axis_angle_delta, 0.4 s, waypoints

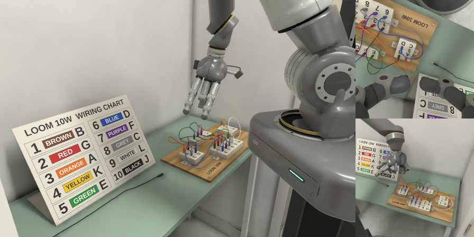R 129 -410 260, 15 -7 -99, 59 81 4, 13, tips 0 -19 158, 30 125 157, 0 17 160, -30 125 157. Base. Camera 464 377 562, -27 -88 -38, -96 29 1

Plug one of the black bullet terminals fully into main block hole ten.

position: 5.4 1.8 3.4; rotation: 0.22 0.94 0.25 8.6; gripper: 1.3; thumb: 0.0 0.0 0.0; index: 0.0 0.0 0.0; middle: 0.0 0.0 0.0
base: 0.0 0.0 0.0
